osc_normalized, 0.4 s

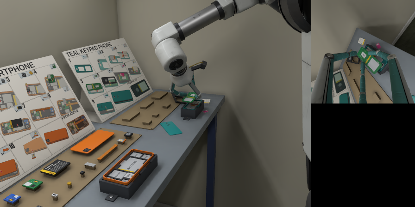R 261 -714 86, -17 -76 -63, 20 60 -77, 41, tips 0 -29 200, 23 12 202, -23 11 202. Base. Camera 204 380 431, 17 -93 -33, -99 -17 -4

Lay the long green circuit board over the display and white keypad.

[-0.013, 0.006, -0.018, -0.004, 0.004, 0.003, 0.70, 0.000, 0.000, 0.000, 0.000, 0.000, 0.000, 0.000, 0.000, 0.000, 0.000, 0.000, 0.000]
